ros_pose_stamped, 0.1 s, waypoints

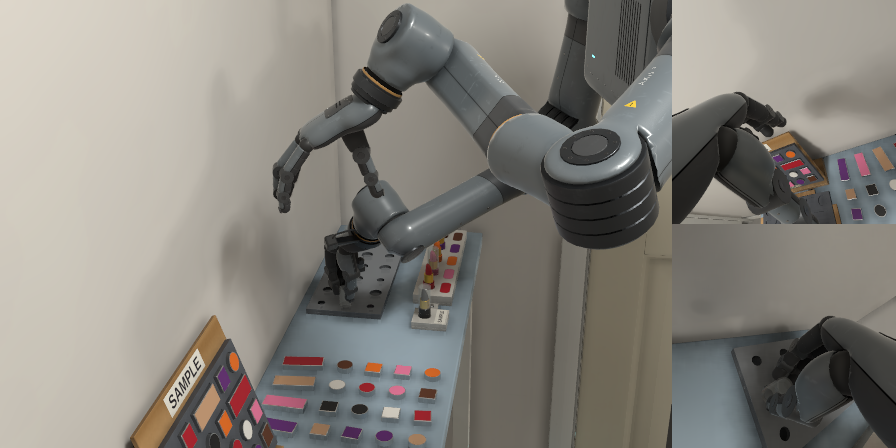R 486 -262 31, 0 0 -100, 41 -91 0, 15, tips 17 30 124, 25 62 125, 6 61 125, -13 40 66. L 514 76 363, 0 0 -100, -100 0 0, 96, tips 17 13 122, 29 -106 123, 6 -107 125, -18 -107 121. Base. Camera 552 1168 821, -4 -91 -42, -100 6 -4
right_pose: {position: {x: 0.4860, y: -0.2622, z: 0.0314}, orientation: {x: -0.978, y: -0.207, z: 0.001, w: 0.002}}
right_gripper: {position: 0.0151}
right_thumb: {thumb_x: 0.0167, thumb_y: 0.0296, thumb_z: 0.1243}
right_index: {index_x: 0.0248, index_y: 0.0617, index_z: 0.1252}
right_middle: {middle_x: 0.0056, middle_y: 0.0608, middle_z: 0.1252}
right_ring: {ring_x: -0.0131, ring_y: 0.0401, ring_z: 0.0663}
left_pose: {position: {x: 0.5140, y: 0.0755, z: 0.3632}, orientation: {x: 0.707, y: -0.707, z: 0.000, w: 0.000}}
left_gripper: {position: 0.0960}
left_thumb: {thumb_x: 0.0169, thumb_y: 0.0126, thumb_z: 0.1220}
left_index: {index_x: 0.0291, index_y: -0.1060, index_z: 0.1235}
left_middle: {middle_x: 0.0056, middle_y: -0.1069, middle_z: 0.1246}
left_ring: {ring_x: -0.0180, ring_y: -0.1070, ring_z: 0.1210}
base: {forward: 0.0000, left: 0.0000, turn_left: 0.000}

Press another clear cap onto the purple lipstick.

right_pose: {position: {x: 0.4861, y: -0.2622, z: 0.0334}, orientation: {x: -0.978, y: -0.207, z: -0.002, w: 0.001}}
right_gripper: {position: 0.0000}
right_thumb: {thumb_x: 0.0191, thumb_y: 0.0514, thumb_z: 0.1163}
right_index: {index_x: 0.0238, index_y: 0.0506, index_z: 0.1212}
right_middle: {middle_x: 0.0056, middle_y: 0.0535, middle_z: 0.1207}
right_ring: {ring_x: -0.0134, ring_y: 0.0408, ring_z: 0.0652}
left_pose: {position: {x: 0.5136, y: 0.0749, z: 0.3636}, orientation: {x: 0.707, y: -0.707, z: 0.000, w: 0.000}}
base: {forward: -0.0001, left: 0.0000, turn_left: -0.001}
